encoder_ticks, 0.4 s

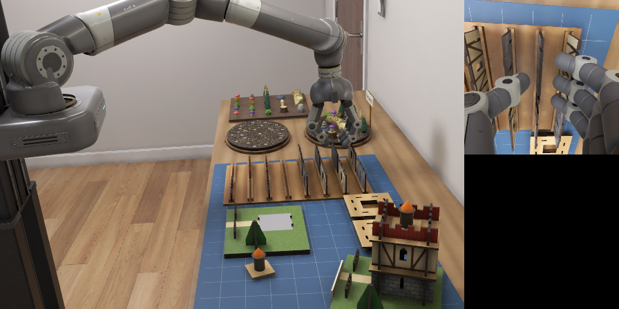R joints -39 75 -56 63 38 77 -27, 764 158 102, 6 -1 -100, 99 -14 6, 28, tips 0 -27 176, 30 24 178, 0 25 178, -30 25 178. Torso joints 858. Base. Camera 357 -1173 624, 8 92 -37, 99 -12 -8
1603,2901,1411,2765,2480,2921,1740,28,0,-27,176,30,24,178,0,25,178,-30,25,178,858,0,0,2048

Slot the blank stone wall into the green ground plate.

1609,2921,1424,2758,2495,2898,1748,11,0,-18,176,30,16,178,0,14,178,-30,18,178,858,0,0,2048
